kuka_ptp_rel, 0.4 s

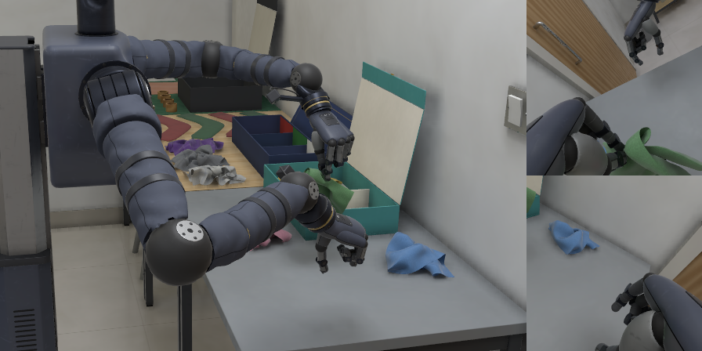R joints 14 64 -30 124 42 -52 49, 473 -241 926, 6 26 -96, 99 9 8, 29, tips 15 16 125, 15 77 126, 6 43 74, -10 40 66, -21 39 59. L joints 83 36 -87 97 93 -50 -14, 537 26 1016, 2 -5 -100, -31 95 -5, 0, tips 14 -37 125, 18 -50 125, 6 -45 63, -10 -43 56, -22 -42 51. Torso joints 742. Base. Camera -38 -1567 1556, 25 92 -31, 97 -25 2

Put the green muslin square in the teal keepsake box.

R: PTP_REL {A1 0.06, A2 0.01, A3 0.01, A4 0.04, A5 0.05, A6 -0.08, A7 0.01}
R: GRIP(28.3)
L: PTP_REL {A1 2.73, A2 3.86, A3 -2.11, A4 4.81, A5 -9.64, A6 2.88, A7 18.51}
